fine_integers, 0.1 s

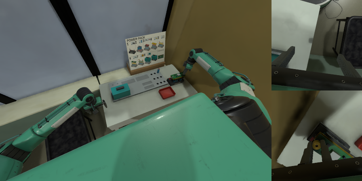R 505 -722 856, 0 0 -100, -68 73 0, 19. L 473 122 845, 0 0 -100, 0 100 0, 110. Base. Camera 119 -31 1494, 50 -22 -83, -41 -91 0
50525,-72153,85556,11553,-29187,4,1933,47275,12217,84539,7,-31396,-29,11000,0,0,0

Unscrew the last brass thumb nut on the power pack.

50630,-72034,85589,14402,-27888,-16,0,47282,12230,84529,8,-31392,-4,11000,-3,0,1
